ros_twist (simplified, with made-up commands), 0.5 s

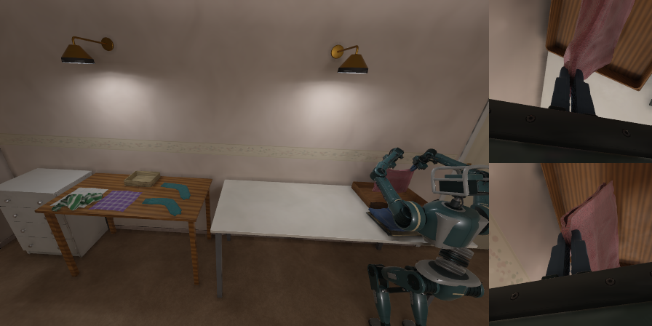R 595 -171 1112, 49 0 -87, -87 0 -49, 5. L 599 67 1107, 48 0 -88, -88 -1 -48, 5. Base. Camera -994 1192 1790, 92 3 -40, 5 -100 3

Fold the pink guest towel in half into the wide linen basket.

right_twist: {linear: {x: 0.106, y: -0.086, z: -0.034}, angular: {x: 0.00, y: -0.34, z: -0.01}}
right_gripper: {position: 0.000}
left_twist: {linear: {x: 0.108, y: -0.081, z: -0.035}, angular: {x: 0.00, y: -0.33, z: 0.00}}
left_gripper: {position: 0.000}
cmd_vel: {linear: {x: 0.000, y: 0.000}, angular: {z: 0.000}}
